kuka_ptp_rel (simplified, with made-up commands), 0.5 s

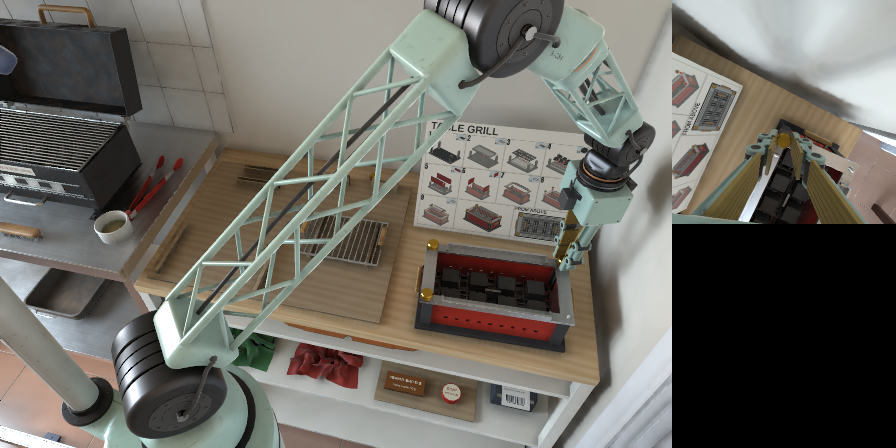R joints 39 47 90 0 43 23, 697 -539 143, 0 0 -100, -88 -48 0, 26. Torso joints 153. Base. Camera -176 -402 1054, 61 32 -72, 41 -91 -5

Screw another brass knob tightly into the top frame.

PTP_REL {A1 -0.07, A2 -0.03, A3 0.10, A4 -0.36, A5 -0.17, A6 44.62}
GRIP(0.0)
